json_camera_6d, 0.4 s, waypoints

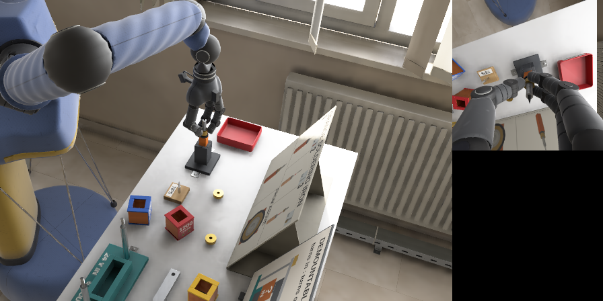R -67 -64 1579, -6 73 68, 66 -49 57, 6, tips 0 -16 175, 15 9 176, -15 17 177. Camera 1182, 5 -73 -69
{"arm": {"position": [-0.067, -0.064, 1.579], "rotation": [-0.750, -0.481, 0.454, 0.659, -0.486, 0.573], "gripper": 0.006, "thumb": [0.000, -0.016, 0.175], "index": [0.015, 0.009, 0.176], "middle": [-0.015, 0.017, 0.177]}}

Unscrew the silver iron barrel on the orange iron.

{"arm": {"position": [-0.064, -0.063, 1.577], "rotation": [-0.998, -0.007, -0.069, -0.045, -0.684, 0.728], "gripper": 0.000, "thumb": [0.000, -0.003, 0.170], "index": [0.015, 0.000, 0.173], "middle": [-0.015, 0.004, 0.172]}}
